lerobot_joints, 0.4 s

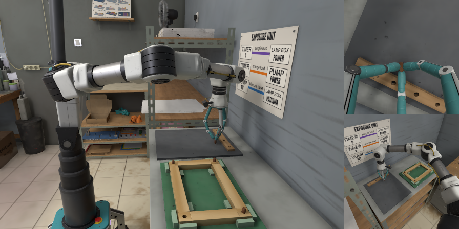R joints 113 38 -118 69 -71 80 125, 662 -236 912, 0 0 -100, 16 99 0, 6, tips 0 -10 198, 8 5 198, -8 4 198. Torso joints 287. Base. Camera 229 -1053 1307, 25 92 -30, 96 -26 1
{"j1.pos": 112.9, "j2.pos": 38.0, "j3.pos": -118.2, "j4.pos": 68.8, "j5.pos": -70.8, "j6.pos": 79.7, "j7.pos": 124.9, "grip.pos": 3, "thumb_x.pos": 0.0, "thumb_y.pos": -9.8, "thumb_z.pos": 198.2, "index_x.pos": 8.0, "index_y.pos": 4.6, "index_z.pos": 198.2, "middle_x.pos": -7.5, "middle_y.pos": 4.1, "middle_z.pos": 198.4, "t1.pos": 287.5, "forward.pos": 0.0, "left.pos": 0.0, "turn_left.pos": 0.0}

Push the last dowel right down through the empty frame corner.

{"j1.pos": 118.0, "j2.pos": 42.9, "j3.pos": -117.4, "j4.pos": 72.4, "j5.pos": -70.9, "j6.pos": 84.5, "j7.pos": 123.9, "grip.pos": 0, "thumb_x.pos": 0.0, "thumb_y.pos": -4.2, "thumb_z.pos": 196.3, "index_x.pos": -0.1, "index_y.pos": -0.2, "index_z.pos": 195.0, "middle_x.pos": 0.6, "middle_y.pos": -0.5, "middle_z.pos": 195.2, "t1.pos": 287.5, "forward.pos": 0.1, "left.pos": -0.1, "turn_left.pos": 0.0}
